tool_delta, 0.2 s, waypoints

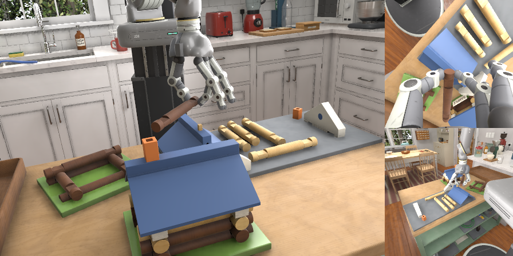R -14 248 862, 0 100 -2, 89 -1 -46, 18, tips 0 -21 175, 30 98 175, 0 21 178, -30 95 176. Base. Camera 410, -3 36 93, 100 7 0

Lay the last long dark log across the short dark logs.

R452477505500498513485t500525488i500500500m500460479r500500500 B500500500
